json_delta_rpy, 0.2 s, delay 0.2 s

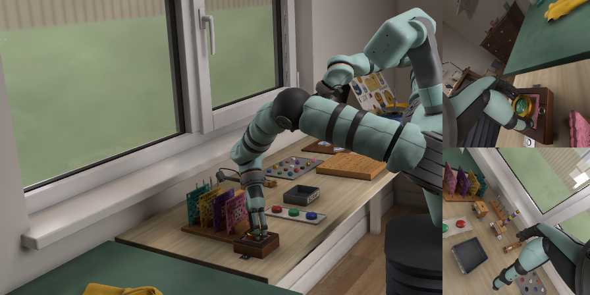R 451 -333 216, 0 0 -100, 100 0 0, 81, tips 13 -10 103, 18 89 104, 3 90 105. L 524 74 51, -1 0 -100, 49 -87 0, 51, tips 13 -7 105, 17 -71 106, 3 -70 105. Base. Camera 188 1308 622, 31 -91 -26, -95 -30 -7

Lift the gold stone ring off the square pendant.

{"left": {"position": {"x": -0.3, "y": -0.1, "z": -0.2}, "grip": 0.46, "thumb": {"thumb_x": 0.0, "thumb_y": -2.8, "thumb_z": 0.0}, "index": {"index_x": 0.0, "index_y": 4.0, "index_z": 0.0}, "middle": {"middle_x": 0.0, "middle_y": 3.8, "middle_z": 0.0}}}
